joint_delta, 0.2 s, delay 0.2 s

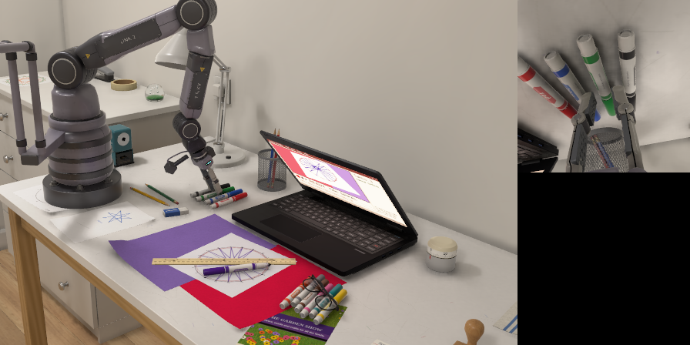R joints 9 60 133 -37 -34 -19, 351 13 782, 30 29 -91, -70 71 -1, 19. Camera 556 -1588 1432, -5 93 -35, 100 6 2

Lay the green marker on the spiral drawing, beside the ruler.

R500521488509492489500
